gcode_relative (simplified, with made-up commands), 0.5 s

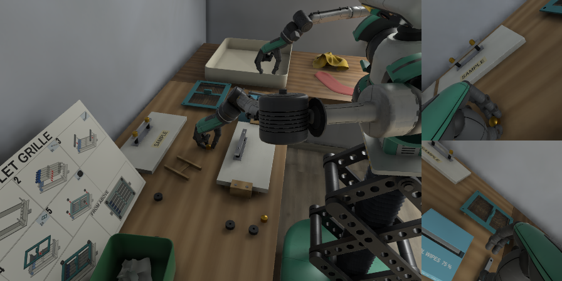R 411 -342 155, 0 -1 -100, 100 0 0, 34, tips 14 23 124, 24 71 126, 7 72 126, -10 40 66, -21 39 60. L 560 26 16, 0 0 -100, -100 2 0, 12, tips 15 -30 125, 24 -53 126, 6 -60 125, -10 -40 66, -21 -39 60. Camera 334 862 638, 21 -79 -57, -97 -25 0

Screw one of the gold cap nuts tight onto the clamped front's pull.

T1 G91 G1 X0.0 Y0.0 Z0.0 A0.0 B0.0 C0.0 S33.9
T2 G91 G1 X0.0 Y0.0 Z0.0 A0.0 B0.0 C0.0 S0.0
T2 M100 (thumb) 0.2 -5.6 -1.5
T2 M100 (index) -0.9 1.6 -1.2
T2 M100 (middle) 0.0 3.3 -0.9
T2 M100 (ring) 0.1 -0.2 -5.8
T2 M100 (little) 0.6 -0.3 -3.9
